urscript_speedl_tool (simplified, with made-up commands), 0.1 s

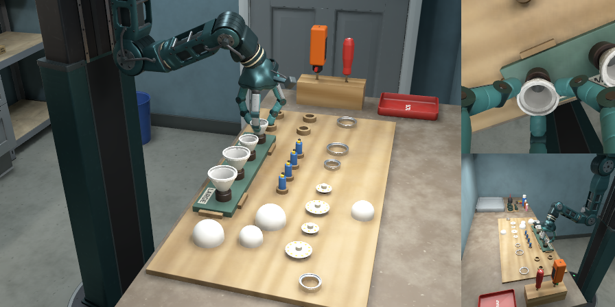R 53 561 1219, 0 100 -1, -95 -1 -32, 39, tips 0 -28 152, 24 14 152, -24 14 151. Base. Camera 642, -1 47 88, 100 3 0

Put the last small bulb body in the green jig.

speedl(in_tool([0.000, 0.000, 0.000, 0.00, 0.00, 0.00]), a=5)
rq_move(181)
set_thumb([0.000, -0.040, 0.006])
set_index([0.029, 0.030, 0.008])
set_middle([-0.029, 0.025, 0.007])
set_base([0.000, 0.000, 0.00])
